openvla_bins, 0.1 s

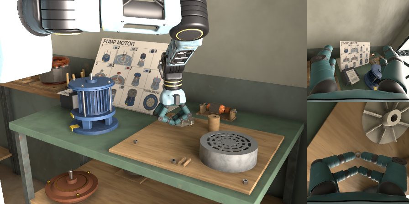R 66 80 1135, 2 95 32, 96 -10 25, 10, tips 19 -13 109, 19 14 108, -19 7 108, -19 -7 108. L -513 -356 1290, 93 -5 35, 35 -2 -94, 112, tips 19 66 131, 19 -66 131, -19 -66 131, -19 66 131. Base. Camera 472, -1 -95 -32

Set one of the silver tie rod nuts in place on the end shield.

113 117 124 128 121 125 14 128 128 128 128 128 128 128 128 128 128 128 128 128 128 128 128 128 128 255 128 128 128 128 128 128 128 128 128 128 128 128 128 128 128
